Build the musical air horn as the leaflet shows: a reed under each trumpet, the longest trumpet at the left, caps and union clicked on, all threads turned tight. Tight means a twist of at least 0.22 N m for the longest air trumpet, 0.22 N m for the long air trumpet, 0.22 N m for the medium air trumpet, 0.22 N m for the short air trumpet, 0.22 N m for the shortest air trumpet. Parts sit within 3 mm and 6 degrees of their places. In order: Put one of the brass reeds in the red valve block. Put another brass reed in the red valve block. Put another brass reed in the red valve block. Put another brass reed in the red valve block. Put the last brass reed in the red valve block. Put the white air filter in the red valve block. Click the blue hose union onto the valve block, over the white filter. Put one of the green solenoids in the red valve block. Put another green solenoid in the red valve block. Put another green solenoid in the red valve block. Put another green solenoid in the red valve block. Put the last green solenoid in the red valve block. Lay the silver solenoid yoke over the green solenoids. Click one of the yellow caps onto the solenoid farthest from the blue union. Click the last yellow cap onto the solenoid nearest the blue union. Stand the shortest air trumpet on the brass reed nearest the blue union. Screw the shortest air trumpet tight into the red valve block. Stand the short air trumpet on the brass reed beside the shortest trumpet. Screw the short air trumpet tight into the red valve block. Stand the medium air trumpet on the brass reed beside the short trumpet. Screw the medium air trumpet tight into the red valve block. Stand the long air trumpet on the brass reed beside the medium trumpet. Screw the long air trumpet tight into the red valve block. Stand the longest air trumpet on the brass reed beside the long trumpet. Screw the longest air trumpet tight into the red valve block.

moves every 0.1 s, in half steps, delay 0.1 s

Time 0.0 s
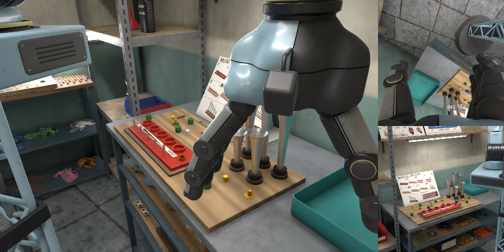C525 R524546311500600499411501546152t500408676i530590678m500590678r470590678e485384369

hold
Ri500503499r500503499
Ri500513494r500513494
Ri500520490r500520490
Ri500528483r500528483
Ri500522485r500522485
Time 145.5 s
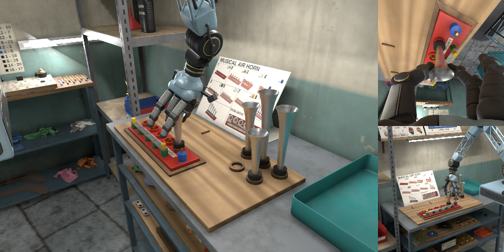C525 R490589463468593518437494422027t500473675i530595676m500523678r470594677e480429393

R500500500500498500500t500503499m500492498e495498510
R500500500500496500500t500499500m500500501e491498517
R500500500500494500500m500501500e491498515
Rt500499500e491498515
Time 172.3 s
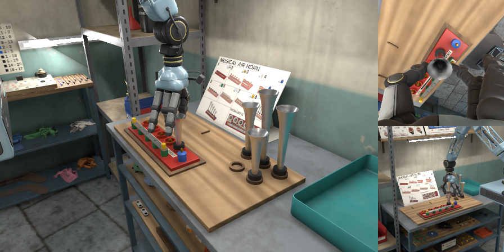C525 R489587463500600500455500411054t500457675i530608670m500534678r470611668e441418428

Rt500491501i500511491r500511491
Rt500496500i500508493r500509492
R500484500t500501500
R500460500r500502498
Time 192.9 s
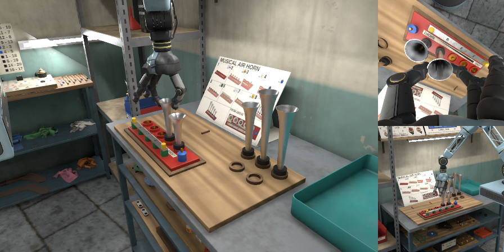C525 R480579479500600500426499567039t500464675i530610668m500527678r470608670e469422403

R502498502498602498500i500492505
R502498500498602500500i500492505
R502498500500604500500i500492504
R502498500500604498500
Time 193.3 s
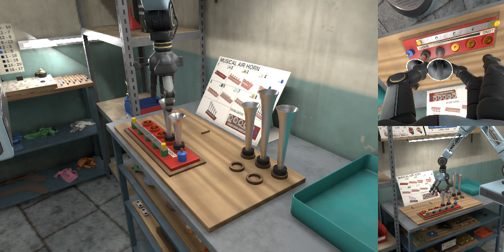C525 R480579479500600501493499600039t500464676i530600674m500527678r470608670e460418410

R502498500498606498500
R502498498498608500500i500496501
R502498498500608500500e462492527
R502498498500608498500
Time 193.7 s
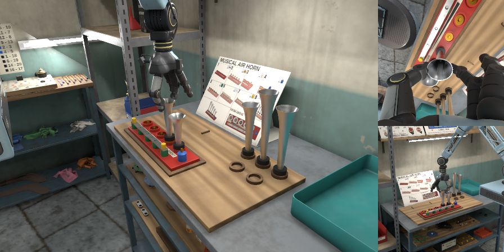C525 R481579479500600501567500574039t500464676i530595676m500527678r470608670e451416417

R502498496498608500500
R500498496498608500500
R500498496498608500500
R500498496500608500500
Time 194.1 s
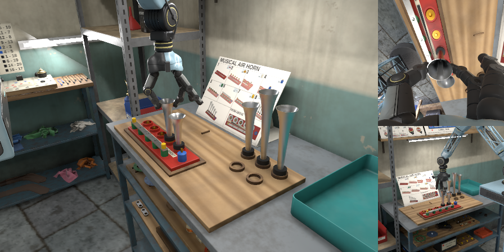C525 R481579478500600500600500503039t500464676i530594676m500527678r470608670e441415424

R498498496500610500500
R498498496498610500500
R498498498498608500500
R498498498500608500500
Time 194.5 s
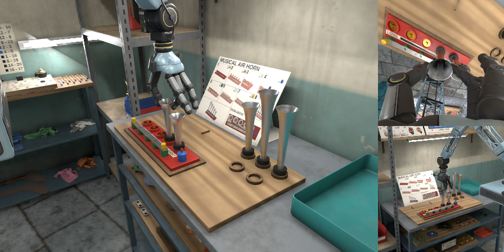C525 R481579478500600500577500436039t500464676i530594676m500527678r470608670e434415429

R498498498500608498500e458506529
R498498498498608500500
R498498500500606500500
R498498500500604500500
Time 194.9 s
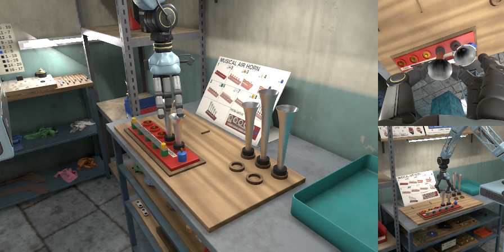C525 R480579478500600500497500400039t500464676i530594676m500527678r470608670e423417437

R496498500500604498500
R498498500498602498500
R498498500500588500500
R500498500500570500500
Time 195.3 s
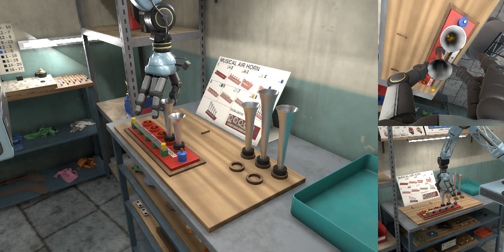C525 R480579478500600500431500428039t500464676i530594676m500527678r470608670e413421444

R500498500500540500500e471512518
hold
hold
R500498500500500500500
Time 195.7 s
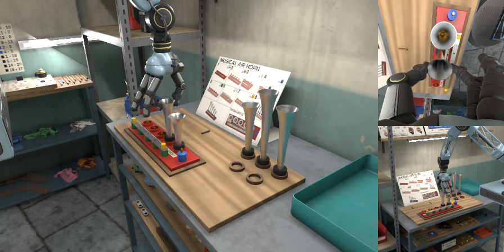C525 R480579478500600500419500441039t500464676i530594676m500527678r470608670e410423447

hold
hold
R500498500500496500500t500509498m500486496
R500498500500494500500t500503499m500495498
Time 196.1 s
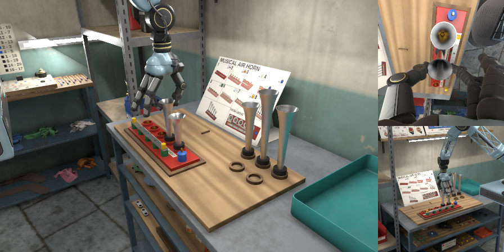C525 R480579478500600500420500441039t500464676i530594676m500527678r470608670e410423447

Rt500499500m500501500
R500498500500498500500
R500498500500496500500t500499500
R500498498500492500500t500499500m500500499
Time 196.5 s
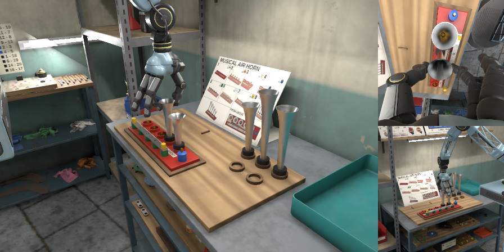C525 R480579478500600500421500438043t500463676i530594676m500529678r470608670e410423446

R500498498500466500500t500497500i500502499m500502500r500501499
R500498498500438500500t500493500i500510495m500508500r500505496
R502498498502414500500t500491500i500516491m500512500r500507495
R502500498502400500500t500492500i500521488m500509500r500515488
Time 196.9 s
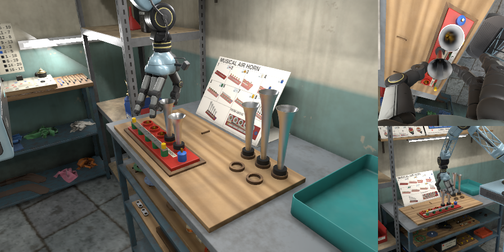C525 R480579478500600500453500412055t500457676i530603672m500536678r470609670e415420443

R504500498500396500500t500497500m500504500r500513490
R502498500500396500500t500501500i500511493
R502498502500396500500t500504500i500508493r500509492
R502500500500396502500t500504500i500506495r500505496
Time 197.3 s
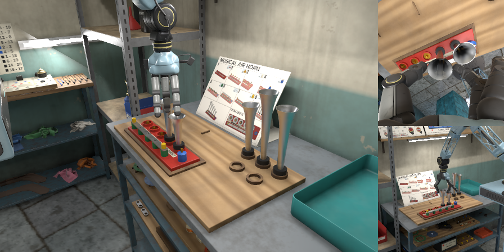C525 R480579478501600500519500402062t500454676i530619662m500540678r470620662e422418438

R502500500500396502500i500504496r500505496
R502500500502396502500t500502500
R502498500502396502500i500501499
R502498500500396502500
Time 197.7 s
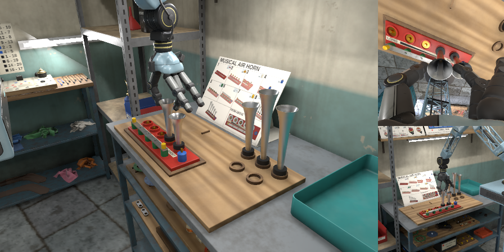C525 R481579478500600500588500452059t500458676i530624657m500540678r470623658e434415429

R500500502500396500500
R498500502502396500500
R498500502500396502500
R500500502500396502500e550504466
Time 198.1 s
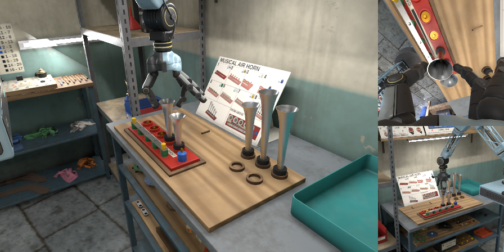C525 R481578478501600500596499528059t500458676i530625657m500540678r470623658e442415423

R500500502500396502500
R500500500500396502500
R498500500500396500500
R498500500502398500500
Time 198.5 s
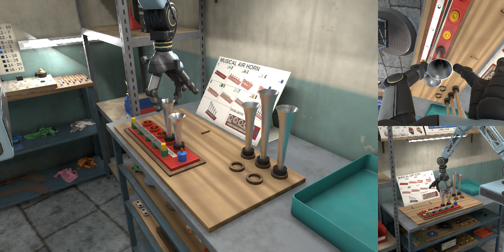C525 R480579479501600500548500588059t500458676i530625657m500540678r470623658e451416417

R498500500500398502500
R500500498500396502500
R498500500500396502500
R498500500500396500500
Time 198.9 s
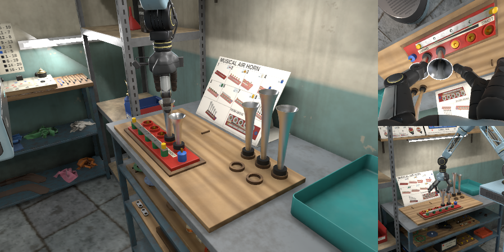C525 R480579479500600500473500596059t500458676i530625657m500540678r470623658e460419410

R498500498500396500500
R498500498500396502500e549520460
R500500498500398502500
R500500498502400502500
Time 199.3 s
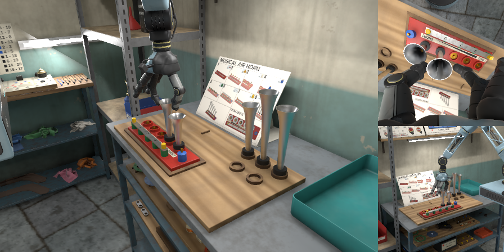C525 R480579479500600500413500549059t500458676i530625657m500540678r470623659e470423403

R498500498502404500500
R500500498500406500500
R502500498500410500500
R502500498500416500500
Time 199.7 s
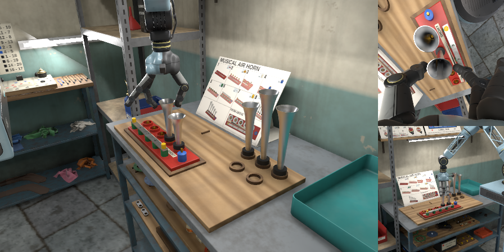C525 R480579478500600500402500481059t500458676i530625657m500540678r470623659e478428396

R500500498500444500500e526520478
R498500500500476500500
hold
hold
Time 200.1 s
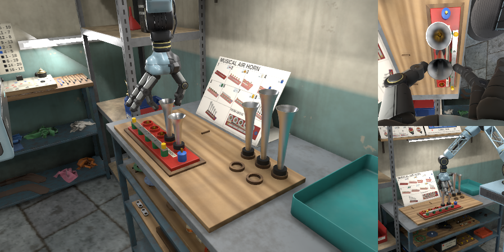C525 R480579478500600500410500456059t500458676i530625657m500540678r470623659e481430393

R500500500500504500500m500499500
R500500500500506500500t500504500m500496500
Rt500505500m500495500
R500500500500504500500t500505500m500495500
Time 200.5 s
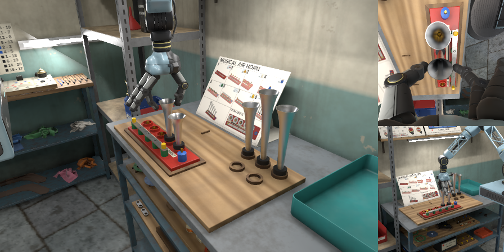C525 R480579478500600500409500458054t500460676i530625657m500537678r470623659e481430394

Rt500505500m500495500
Rt500505500m500495500
R500498498500502500500t500499500m500495500
R498498498500506500500t500499500m500495500
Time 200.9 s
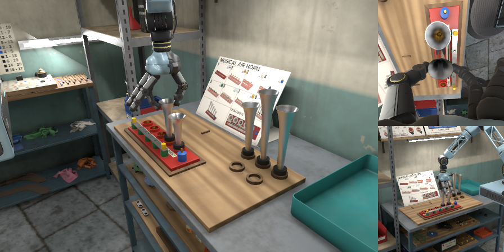C525 R480579478500600500408500460045t500463676i530625657m500531678r470623659e481430394

R498500498500524500500m500495500
R500500500500548500500t500505499i500499501m500497499r500501499
R500500502500572500500t500510498i500494505m500491497r500498501
R500500502500588500500t500514497i500493506m500485495r500494505
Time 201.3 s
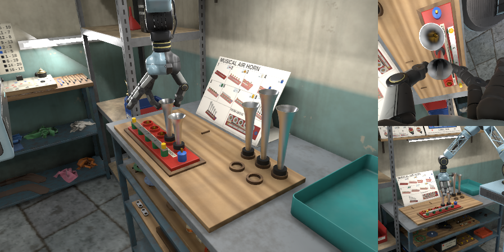C525 R480579478500600500400500492043t500463676i530623658m500529678r470622660e477427397

R500498502500594500500t500513497i500492506m500484495r500492506
R500498502500598500500t500513497i500492506m500483495r500493505
R498498502500600498500i500492506r500495503
R500498502500602498500i500492505r500499501
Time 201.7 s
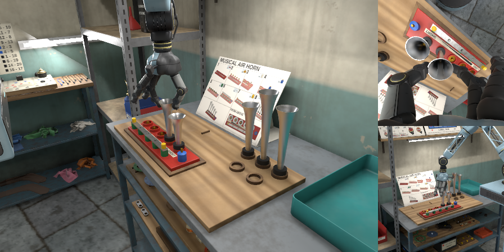C525 R480579478500600500420500560040t500465676i530613666m500529678r470607671e468422404

R500498502500602500500i500492505
R500498502500604500500i500492505r500503498
R500498502498604500500i500492505
R500498502498606500500i500492505e460486531
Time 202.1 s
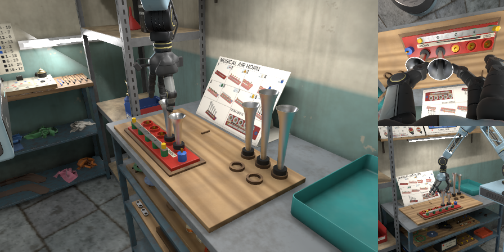C525 R480579479500600501485499599040t500465676i530604672m500528678r470607671e459418411

R502498500498608498500i500493504r500501499
R502498500498608498500
R502498500498608500500
R502498500500608500500
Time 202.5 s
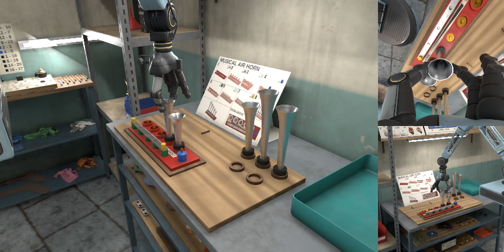C525 R480579479500600500553500585040t500465676i530598675m500528678r470604673e453417416

R502498498500610498500
R500498498498610498500
R502498498498608500500
R502498498500608500500
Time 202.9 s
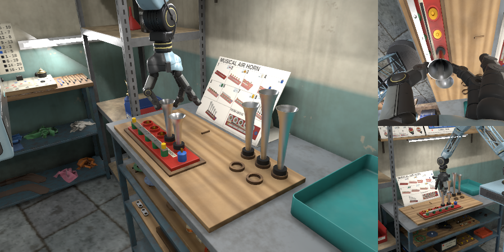C525 R481579478500600500600500510040t500465676i530597676m500528678r470603674e441415425

R500498498500608500500
R500498498498608500500e462502527
R500498498498610500500
R500498496500610500500
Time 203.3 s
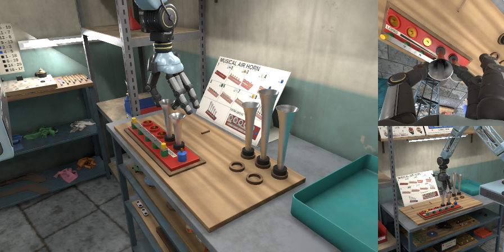C525 R481579478500600500575500434040t500465676i530597676m500528678r470603674e432416431

R498498496500608500500
R498498498500608500500
R498498498500608500500
R498498498500606500500
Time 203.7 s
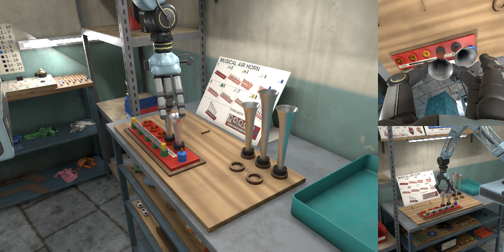C525 R480579478500600500504500400040t500465676i530597676m500528678r470603674e422418438

R498498498500604500500
R498498498500604500500
R498498498500600500500
R498498500498584498500
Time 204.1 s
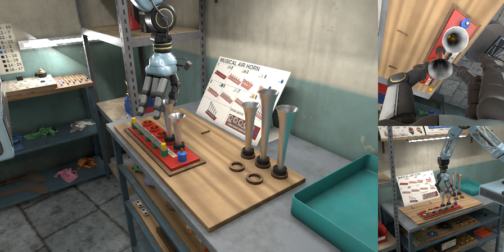C525 R480579478500600501433500425040t500465676i530597676m500528678r470603674e413422445

R498498500498564498500e450524534
R498498498500536500500e464518525
hold
R500498498
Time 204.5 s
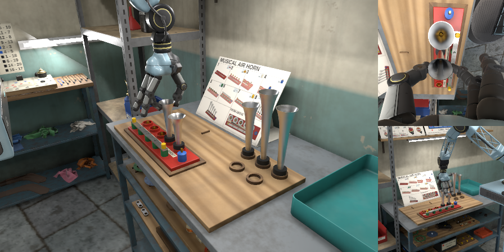C525 R480579478500600500414500449040t500465676i530597676m500529678r470603674e406425449

hold
Rt500508498m500488496r500504498
R498498498500496500500t500502499m500496499r500501499
R498498498500494500500t500499500m500501500r500499500
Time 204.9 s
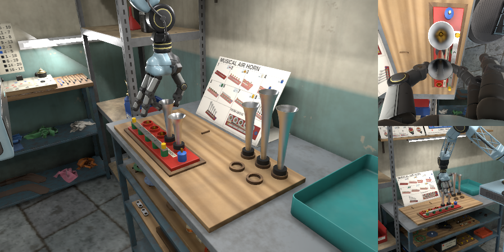C525 R480579478500600500414500449041t500465676i530597676m500529678r470604673e406425450

Rr500499501
R500498500500496498500t500499500m500501500r500496502
Rm500501500
R500498498500490500500t500497500i500503498m500504500r500501499
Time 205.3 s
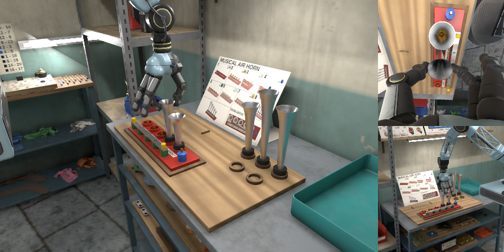C525 R480579478500600500416500446045t500462676i530597676m500531678r470600675e406425449

R500498498500462500500t500493500i500512493m500510500r500511494
R502500498500434500500t500493500i500517490m500508500r500516490
R502500498502414500500t500496500i500518488r500515490
R502500498502404502500t500499500i500515489r500511492
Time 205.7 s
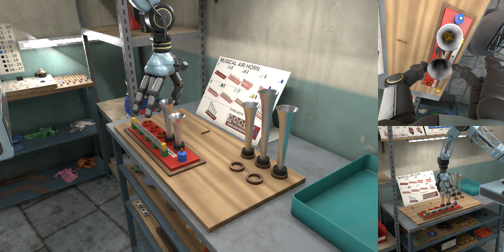C525 R480579478500600500439500421059t500457676i530610668m500538678r470612667e409423447

R504498500500398500500t500502500i500511491r500507494
R502498500500396500500r500506495
R500500500500394500500i500504497r500505495
R502498500500394502500
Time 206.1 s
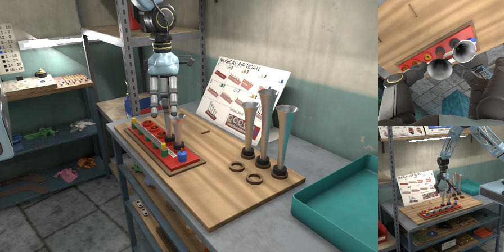C525 R480579478501600500521500402058t500457676i530624658m500539678r470623659e421418439

R504498500500396502500r500502498
R502500500502396502500r500503497
R500500502502396502500r500503497
R502498502500396500500r500505496
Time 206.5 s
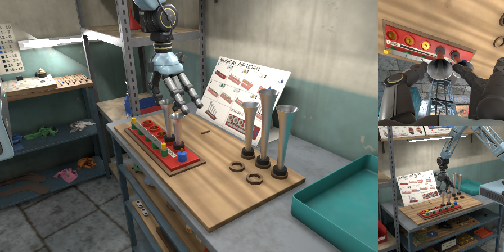C525 R481579478500600500584500446058t500458676i530625657m500539678r470620661e431416432

R502498502500396500500
R500500502500396502500r500505496
R500500500500396502500r500504497
R500500500502396502500r500502498
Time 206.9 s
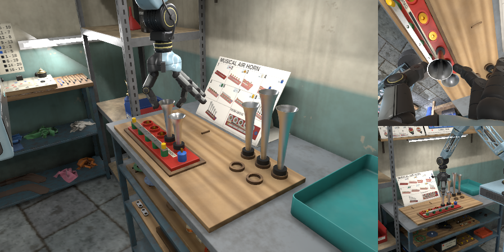C525 R481579478500600500598500521058t500458676i530625657m500539678r470624658e439415426

R498500500502396502500
R498500500500396500500
R498500500500396500500r500502498
R498500502500394502500
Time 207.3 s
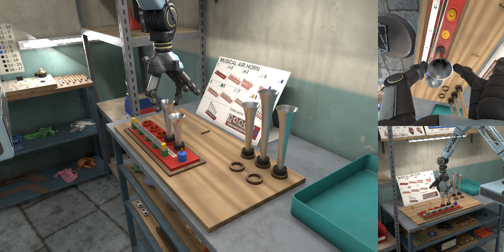C525 R480579479501600500554500584058t500458676i530625657m500539678r470623659e448416419

R500500500500394502500
R500500500500396500500
R498500500500396500500
R496500500500396502500
